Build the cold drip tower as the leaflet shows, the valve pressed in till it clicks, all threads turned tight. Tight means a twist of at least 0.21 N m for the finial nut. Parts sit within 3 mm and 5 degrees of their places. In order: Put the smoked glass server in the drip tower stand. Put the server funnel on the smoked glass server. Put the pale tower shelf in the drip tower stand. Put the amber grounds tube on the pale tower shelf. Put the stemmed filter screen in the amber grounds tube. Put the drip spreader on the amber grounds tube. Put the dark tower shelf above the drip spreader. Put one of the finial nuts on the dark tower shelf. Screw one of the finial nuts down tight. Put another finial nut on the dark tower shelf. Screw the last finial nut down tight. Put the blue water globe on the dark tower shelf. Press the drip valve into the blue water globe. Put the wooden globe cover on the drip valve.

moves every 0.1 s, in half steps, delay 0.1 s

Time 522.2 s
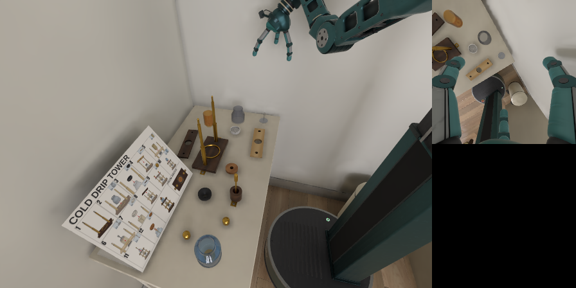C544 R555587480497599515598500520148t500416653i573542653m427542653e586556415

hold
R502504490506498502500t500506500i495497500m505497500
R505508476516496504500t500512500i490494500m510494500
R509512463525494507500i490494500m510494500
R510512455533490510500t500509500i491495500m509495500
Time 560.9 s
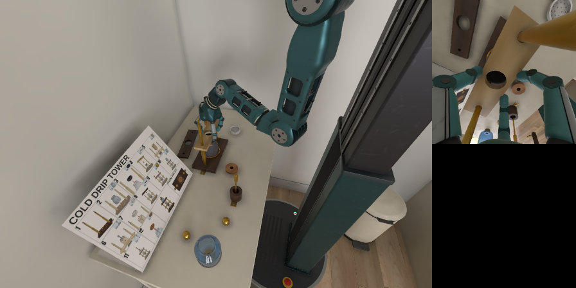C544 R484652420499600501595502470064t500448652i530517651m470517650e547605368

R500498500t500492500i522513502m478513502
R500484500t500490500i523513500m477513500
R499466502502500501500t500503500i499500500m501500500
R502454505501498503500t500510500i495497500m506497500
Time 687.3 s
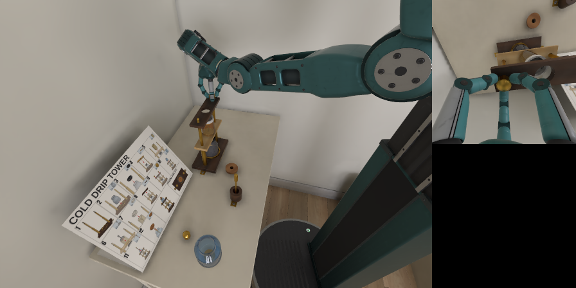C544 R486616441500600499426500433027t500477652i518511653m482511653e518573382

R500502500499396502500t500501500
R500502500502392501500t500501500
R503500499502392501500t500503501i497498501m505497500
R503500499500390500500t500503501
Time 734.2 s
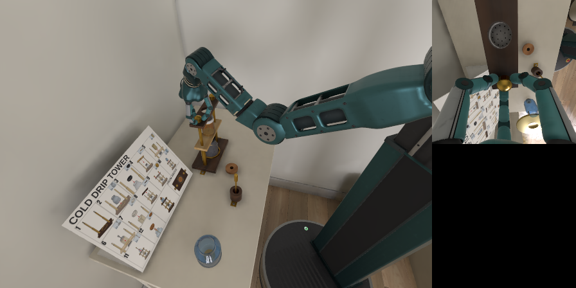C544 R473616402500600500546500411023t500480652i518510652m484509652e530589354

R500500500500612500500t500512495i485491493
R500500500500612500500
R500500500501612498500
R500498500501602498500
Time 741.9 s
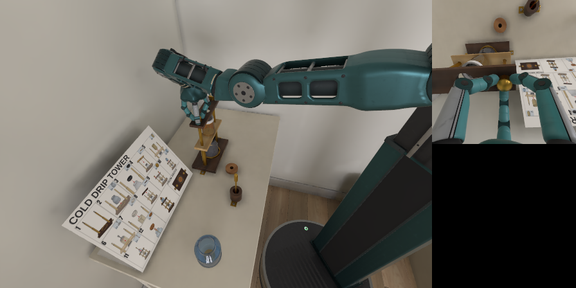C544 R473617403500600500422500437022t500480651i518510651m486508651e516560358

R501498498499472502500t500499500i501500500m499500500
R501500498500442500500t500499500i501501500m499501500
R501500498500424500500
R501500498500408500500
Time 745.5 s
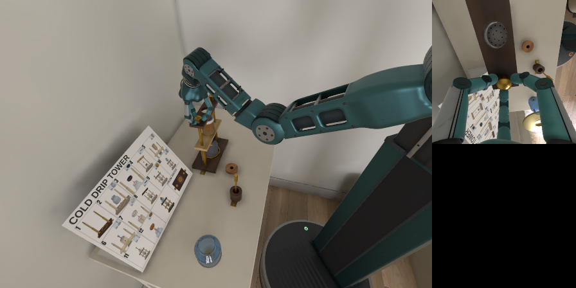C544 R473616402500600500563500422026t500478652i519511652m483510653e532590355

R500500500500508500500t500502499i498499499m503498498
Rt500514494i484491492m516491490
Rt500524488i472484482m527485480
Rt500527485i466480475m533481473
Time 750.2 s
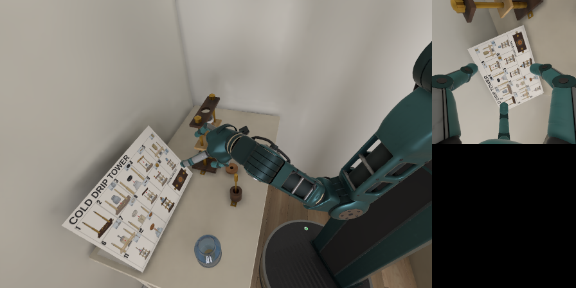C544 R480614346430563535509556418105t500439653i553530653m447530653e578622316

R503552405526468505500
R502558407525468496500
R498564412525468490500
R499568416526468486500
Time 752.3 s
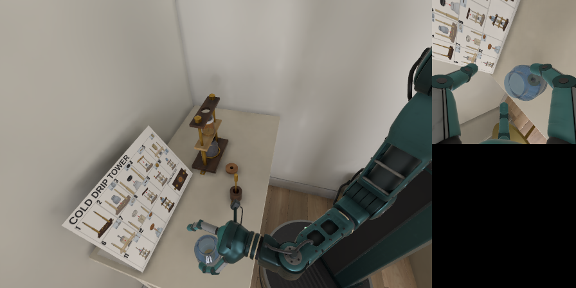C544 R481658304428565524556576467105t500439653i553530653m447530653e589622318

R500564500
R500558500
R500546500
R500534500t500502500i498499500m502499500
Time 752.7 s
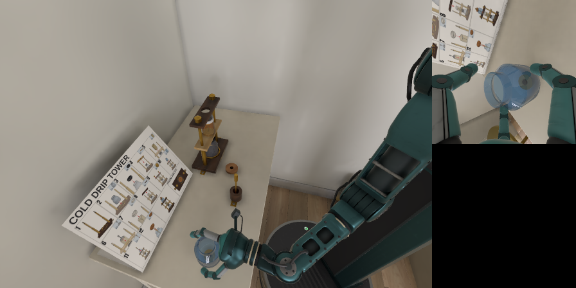C544 R481670304427564524555576467105t500439653i553530653m447530653e586622316

R500524500t500506500i496497500m505497500
R500520500t500502500i499499500m502499500
Rt500505500i495497500m505497500
Rt500499500i501500500m499501500
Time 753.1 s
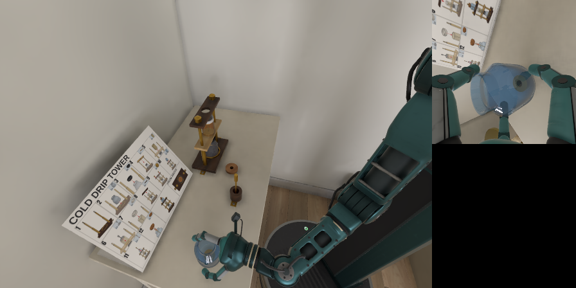C544 R481674304427564524555576466099t500441652i550529653m450529653e584622315

hold
Rt500498500m504498500
Rm504498500
hold
Rm504498500
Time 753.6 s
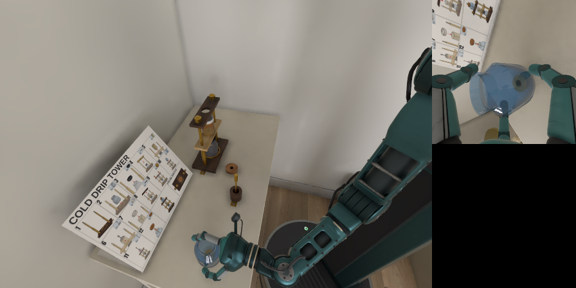C544 R481674304427564524556576466098t500439652i551529653m454526653e584622315

Rm504498500
Rt500502500m501500500
Rt500509500i492495500m507496499
Rt500515500i484491499m515491498
Rt500519499i478487497m522487496
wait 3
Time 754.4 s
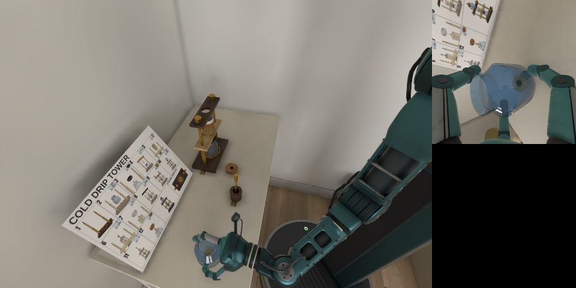C544 R481674304427564524556576466092t500444652i549528653m456526652e584622315

Rt500511499i484491498m516491497
Rt500504500i495497500m506497500
Rt500499500i501500500m499500500
Rt500499500i501501500m499501500
Rt500499500i501501500m499501500
Rt500499500i502501500m498501500
Rt500495501i505503500m494504500
Rt500493501i505503500m490506500
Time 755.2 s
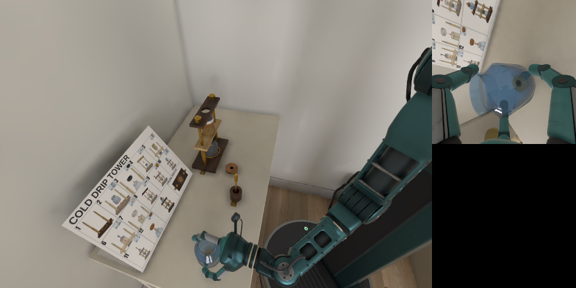C544 R481674304427564524556576466100t500439652i552530653m452528653e584622315

Rt500494501i503502500m492504500
R500500500t500498500m496502500
Rt500502500
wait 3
R500488500
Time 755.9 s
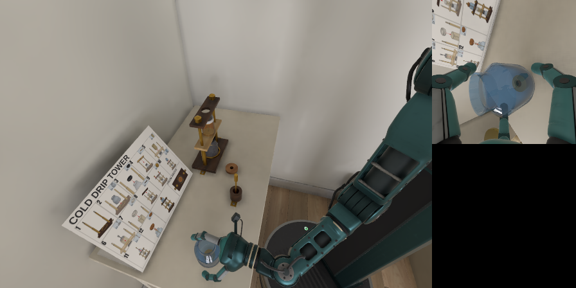C544 R481674304427564524556576466110t500437653i555532653m445532653e584622315

R500474500
R500460500
R500450500
R500440500
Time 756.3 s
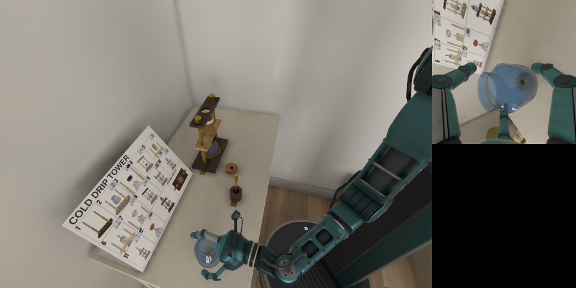C544 R481668304427564524556576466110t500437653i555532653m445532653e587622317

R500438500501498498500
R500446500
R500454500500500500500
R500466500
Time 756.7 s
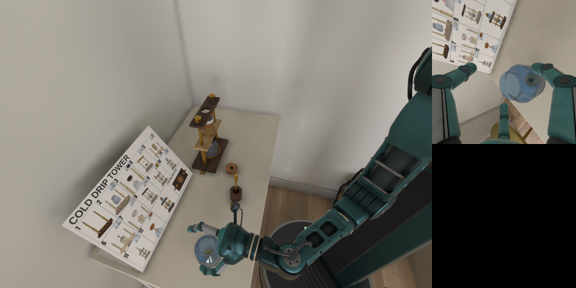C544 R481656304428565524557575467110t500437653i555532653m445532653e589622318

R500472500
R500484500
hold
hold
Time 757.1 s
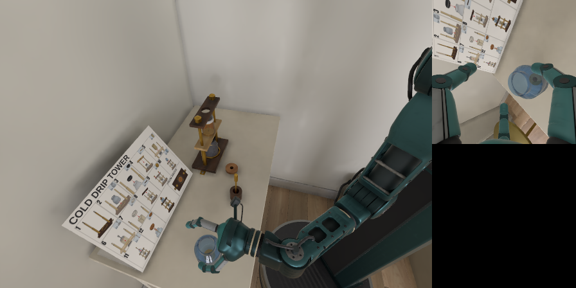C544 R481651304428565524557576467110t500437653i555532653m445532653e590622318

R500520500t500502500i498499500m502499500
R500540500t500504500i495497500m505497500
R500556500t500502500i499499500m501499500
R500562500501500503500t500505500i494497500m506497500
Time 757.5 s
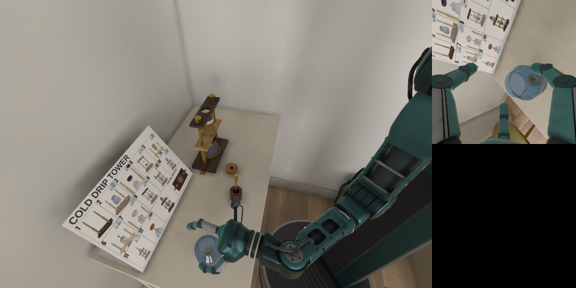C544 R481657304427564524556576467104t500439653i552530653m448530653e589622318

R500562500t500499500i501501500m499501500
R500556500500500500500t500499500
R500546500
R500534500t500502500i499500500m501500500
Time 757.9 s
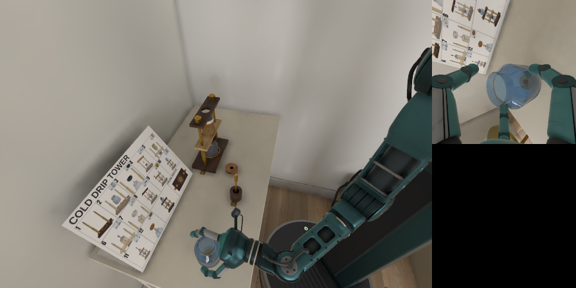C544 R481669304427564524556576467104t500439653i552530653m448530653e586622316

R500524500t500505500i494497500m506497500
R500518500t500502500i499499500m501499500
R500510500t500506500i494496500m506496500
R500504500t500499500i502501500m498501500
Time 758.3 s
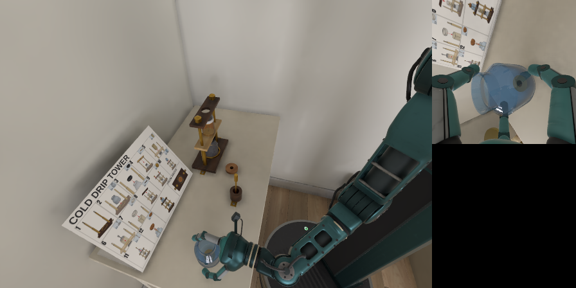C544 R481674304427564524556576467099t500442653i550529653m451529653e584622315

hold
Rt500498500i501500500m502499500
hold
R500502500i501500500
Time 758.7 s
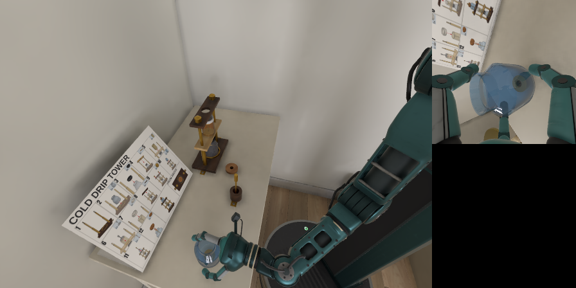C544 R481674304427564524556576467100t500440652i550529653m451528653e584622315

Rm504498500
Rm504498500
Rt500503500i499499500m501499500
Rt500510500i491495500m508495499
Rt500516499i483490498m516491497
Rt500519499i479488497m521488496
Rm521488496
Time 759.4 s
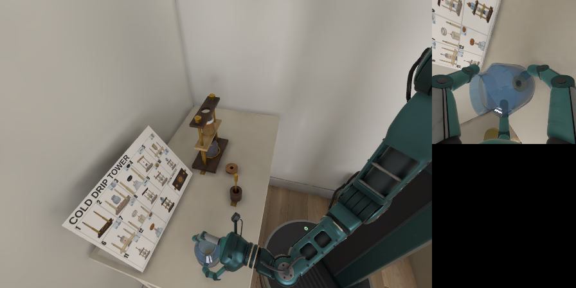C544 R481674304427564524556576467092t500444652i548528653m455526652e584622315

Ri480489497
Rm521488496
Ri480489497
R500500500
R499482502500502500500
R499462508500504500500
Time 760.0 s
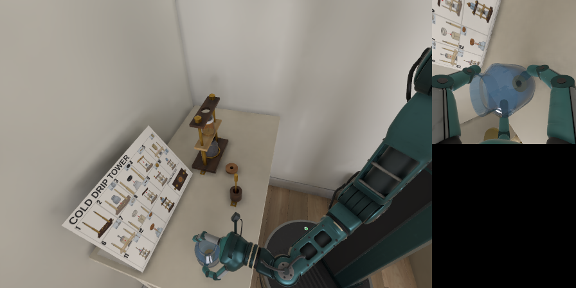C544 R481673304427564524556576467089t500448652i547527652m455526652e585622315

R500446523501510503500t500510499i479489497m523488495
R502442541502516501500i479490497m524487495
R502436558500522500500t500509500i479490497m524488495
R502434571500526500500i479491497m524488495
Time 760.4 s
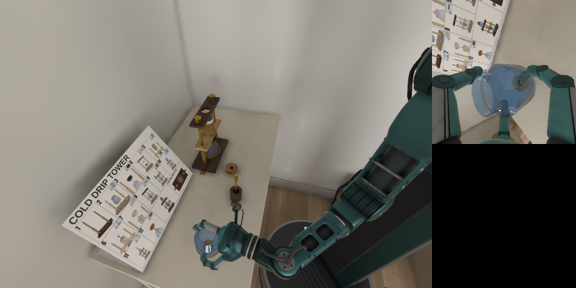C544 R481661312430564532552576461089t500449652i547527653m455526652e588622317

R503432578501532498500i478491497m524489495
R503430578503536499500i478492497m524489495
R501428577502536501500i478492497m524489495
R502430575500538500500i478492497m524489495
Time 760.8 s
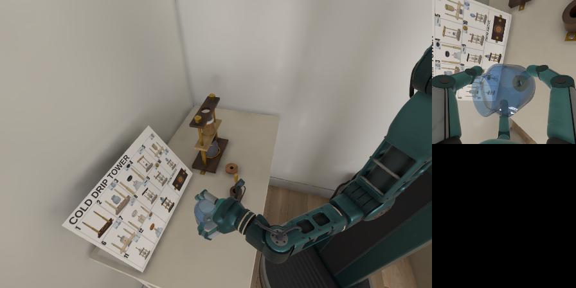C544 R482647329441565548542576450089t500448652i547527653m455526652e586622316

R503432573500538500500i478493497m524489495
R502432569501538498500i478493497m525490495
R502432569500538500500i477494497m525490495
R500430568502538501500i477494497m525490495
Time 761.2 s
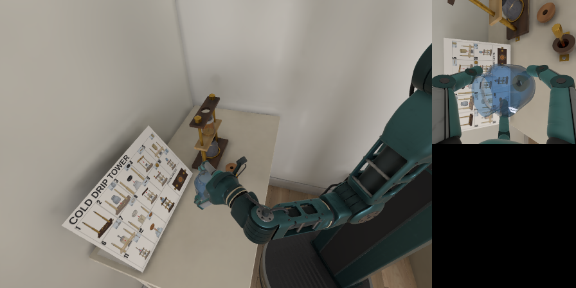C544 R484633345456565562527575440089t500448652i547527653m455526652e576622314

R500428568502538501500i477494497m525490495
R500426570500538500500i477495497m525490495
R499426572499538502500i477495497m525491496
R498426574501536503500i476495497m525491495
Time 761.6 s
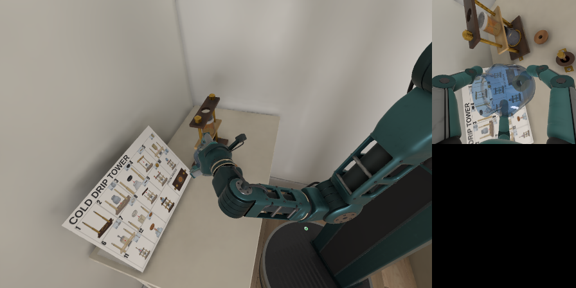C544 R484618360474565571510575435089t500448652i547527653m455526652e561618314

R499426578501534503500t500509500i476495497m525491495
R498426580499530502500i476495497m526491495
R497430582500522500500i476495497m526491495
R496434586502516501500t500509500i476496497m526491495
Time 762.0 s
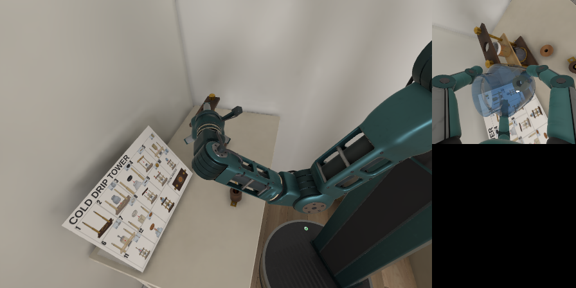C544 R484603377490566575495575434089t500448652i547527653m455526652e546612319

R495440590i476496496m525491495
R494446592t500508499i476496496m525492495
R494458598i476496496m526492495
R491468601t500508500i476496497m525492496
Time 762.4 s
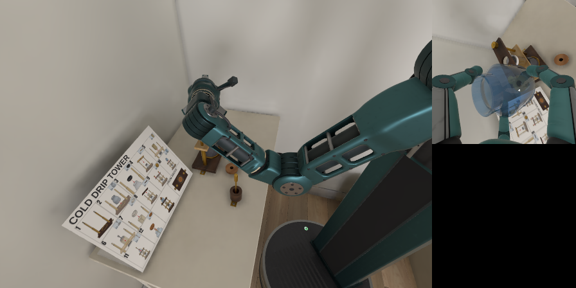C544 R483592397492565575492575434089t500448652i547527652m455526652e538606329

R489486600i475496497m525492496
R488504596i475497496m525492495
R489524581i475497497m525492496
R492538563i475497497m525492496
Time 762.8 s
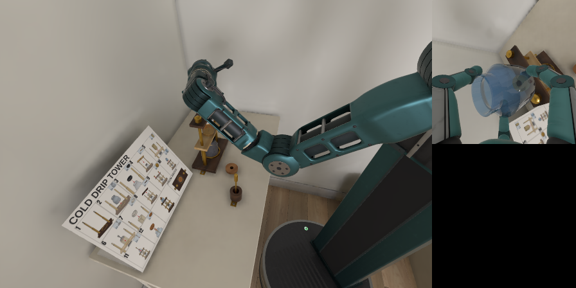C544 R481592417493565576492575434089t500447652i547527652m455526652e536601339

R494544538i475497497m526493496
R496542518t500508500i475496497m526493495
R498538506i476496497m526493495
R499532502i476496497m526493495
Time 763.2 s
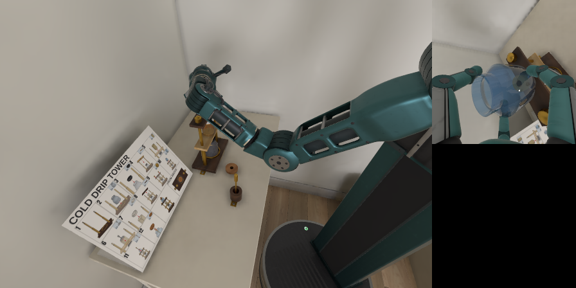C544 R480601423492565576492575435089t500447652i547527652m455526652e538602341

R501520498i476496497m526493495
Ri476496497m526493495
Rt499507500i476496497m527493495
Ri476496497m527493495
Ri476496497m527494495
Ri476496497m527494495
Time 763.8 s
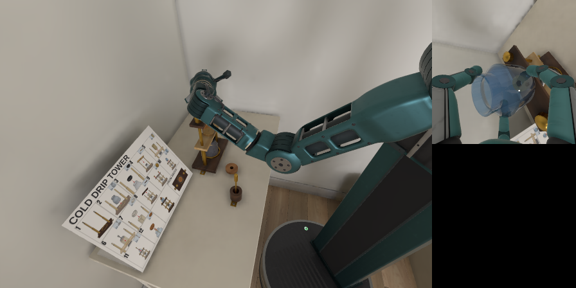C544 R480603423492565576492575435090t500447652i547527652m455526652e539603341

R500500500498500499500t499507500i476496497m527494495
R499502497495500496500t499507500i476496497m527494495
R499504497495500496500t499507500i476496497m527494495
R499506497t499507500i476496497m527494495
R501510498t499507500i476496497m527494495
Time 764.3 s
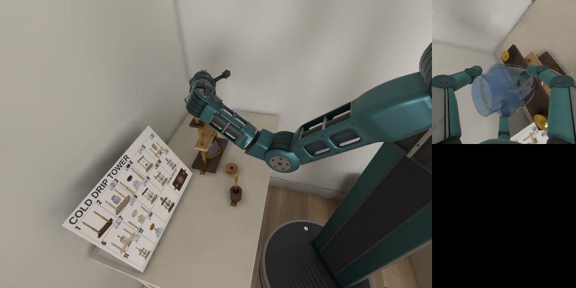C544 R480604423493567574494574433090t500447652i547527652m455526652e538602341

R503510499t499507500i476496497m527495495
R503510499t499507500i476495497m527495495
R500510500t499507500i476495497m527495495
R500510500t499507500i476495497m527495495
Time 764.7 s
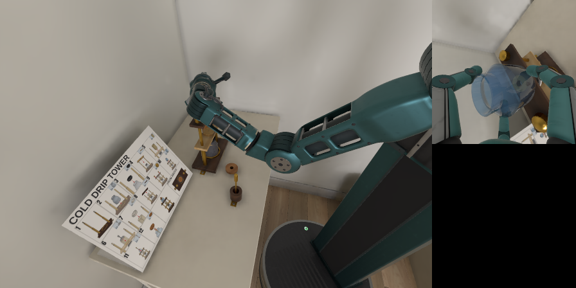C544 R480607423493567574494574433090t500447652i547527652m455526652e539603341

R500510500t499507500i476495497m527495495
R501510498t499507500i476495497m527495495
R501510498t499507500i476495497m527495495
R501506498t499507500i476495497m527495495
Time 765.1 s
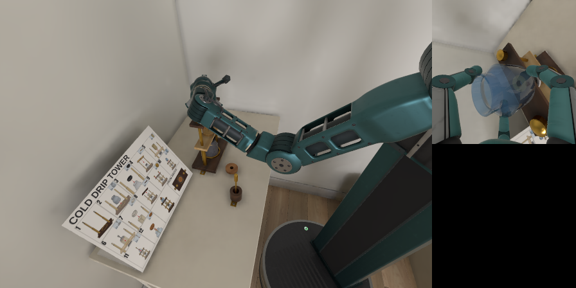C544 R480609423493567574494574433090t500447652i547527652m455526652e539604340

Rt499507500i476495497m527495495
R500504500t499507500i476495497m526496496
Rt499507500i477495497m526496496
Rt499508500i477495497m526496496
R500506500t500504500i488497499m513497499
Rt500501500i500500501m501500500
Rt500499500i501500500m499500500
Rt500499500i501501500m499501500
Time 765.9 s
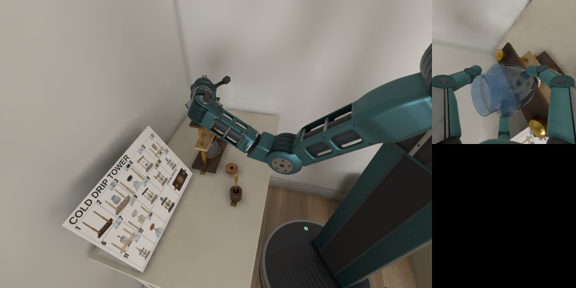C544 R480609423493567574494574433094t500444652i548528653m453527652e539604341

R500504500t500498500i502501500m499501500
R500502500t500498500i502501500m498501500
R500492500t500493500i507504500m492505500
R500478500t500492500i505503500m493504500
R500464500t500495500m495503500
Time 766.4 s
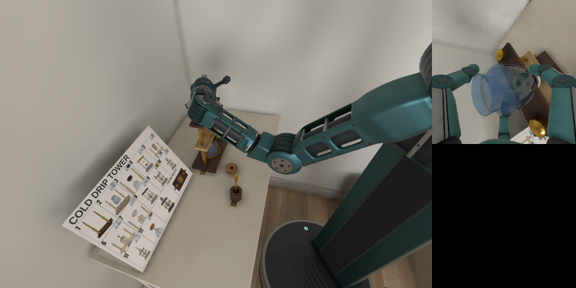C544 R480608423493567574494574433107t500438652i553531653m447530653e539603341

R501454498500498500500t500499500
R502454482501494503500t500510500i495497500m505497500
R505462451502488507500t500516500i490494500m510494500
R511478423503480510500t500513500m510494500
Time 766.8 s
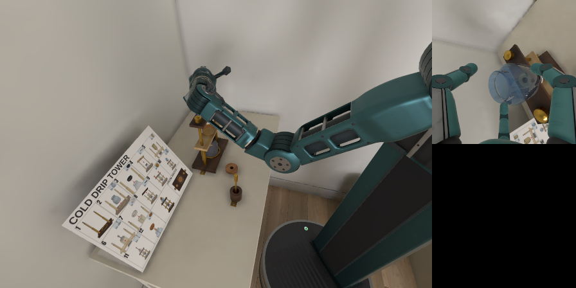C544 R480599418488566574495574433098t500444652i550529653m450529653e539604339

R519494407505474510500t500506500i490494500m510494500
R535512406502472511500t500502500i490494500m510494500
R555530420498472510500t500502500i490494500m510494500
R563544432493474506500t500508500i489494500m510494500
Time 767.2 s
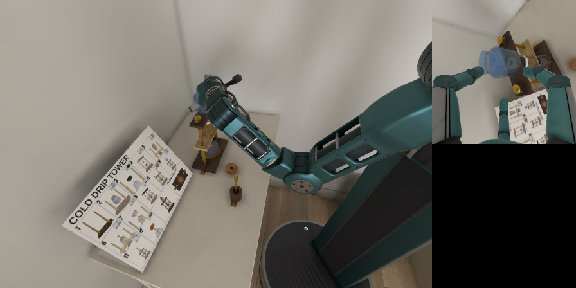C544 R486600399469563571503575434075t500451652i538522653m462522653e556615329

R560554435485476501500t500512500i489494500m511494500
R551558431477478494500t500512500i489494500m511494500
R544562427469480485500t500512500i489494500m511494500
R538562426461484477500t500512500i490494500m510494500
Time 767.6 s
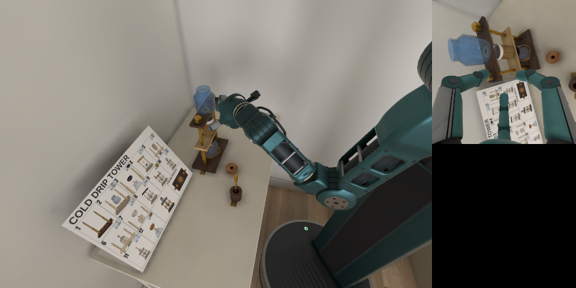C544 R498613384461574554517564425047t500465652i526515653m474515653e573621322

R532560431457488471500t500512500i495497500m505497500
R526560435455490466500t500501500i497498499m503498499
R522560440456492464500t500506498i490494496m509495496
R517556449461494467500t500503500i499499500m501499500
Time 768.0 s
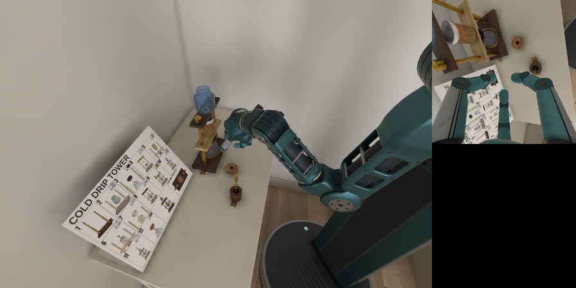C544 R504626369476594525534532412031t500473652i519511652m481511652e571621323

R514554456467496469500t500507499i494497498m506497498
R510550467472498473500t500510496i490494495m510494495
R508546477478498479500t500499500i501501500m499501500
R505540487484498486500t500498501i505503502m495503502
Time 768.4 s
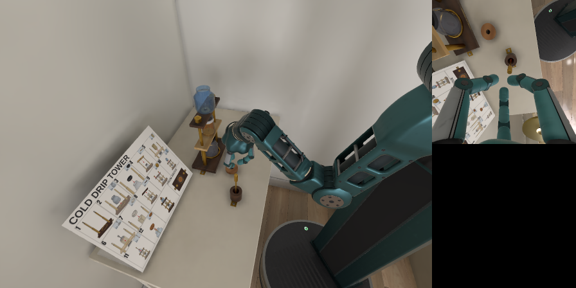C544 R507637361495600505540506408012t500482649i511506649m489506648e567620324

R503536492491500490500t500495503
R501524498494500493500i505503502
R500512500m498501501
hold
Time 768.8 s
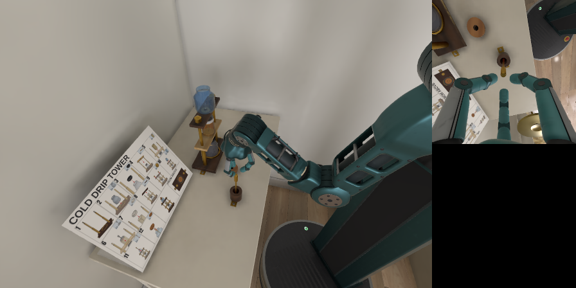C544 R507642360500600499540499408027t500477652i519511652m481511652e567620325

hold
hold
R500514500502500501500
R499530502
R499538502
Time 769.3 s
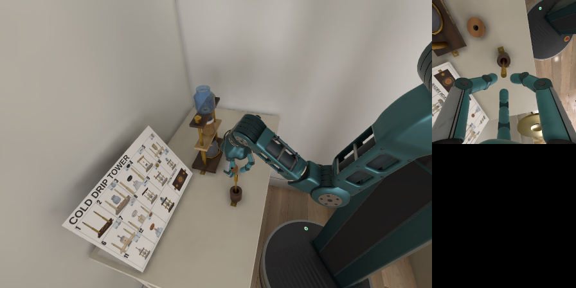C544 R507644360500600500540500408028t500477652i519511652m481511652e568620324

R499536502
R500530500
R500524500t500503500i498499500m502499500
R500518500t500504499i496498499m504498499
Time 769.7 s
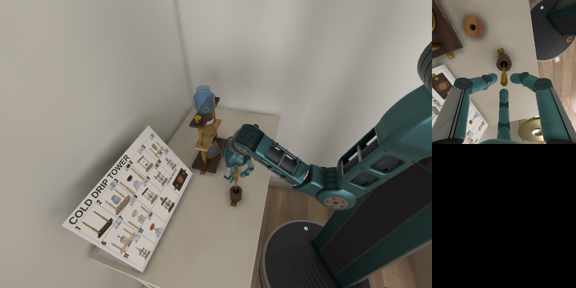C544 R507651361500600500540500408028t500477652i519511652m481511652e571621323

R500514500t500512495i486492493m514492493
R500508500t500502499i497498499m503498499
Rt500498501i502501501m498501501
Rt500494503i506504504m494504504
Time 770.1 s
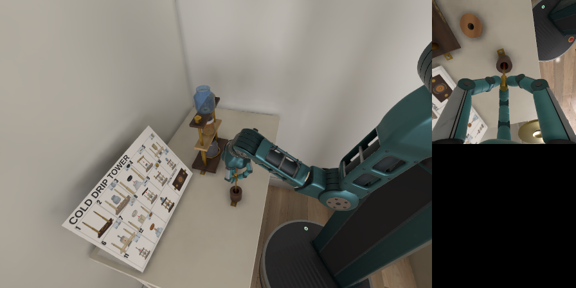C544 R507654361500600500540500408013t500484650i512507650m488507650e572621323

Rt500505498i493496497m507496497
Rt500517492i480488488m520488488
Rt500504501i498499501m503498501
Rt500499501i501500501m500500501
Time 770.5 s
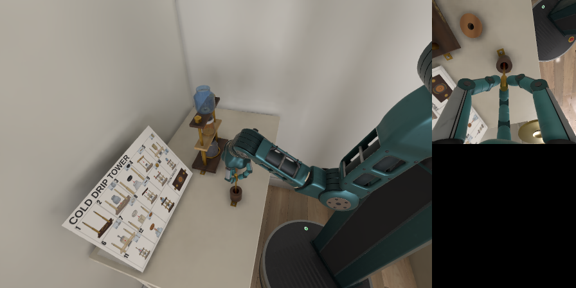C544 R507654361500600500540500408009t500486650i510506649m490506650e572621323

Rt500508496i489494494m511493494
Rt500518488i477487482m523487482
Rt500521487i474485480m526485479
Rt500519488
